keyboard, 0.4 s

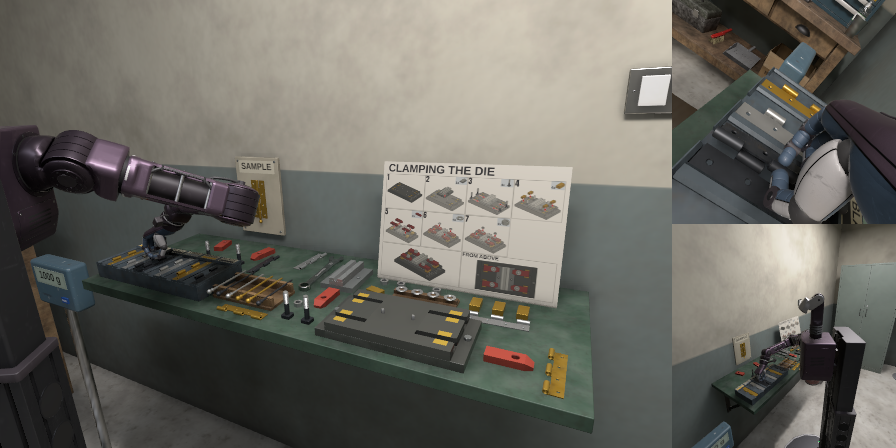R -531 417 1105, -15 98 -12, -88 -8 48, 0, tips 15 29 90, 16 46 91, 6 37 53, -8 36 47, -18 35 43. Base. Camera 469, -1 29 96, 100 5 0

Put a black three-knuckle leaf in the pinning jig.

> f3 x1
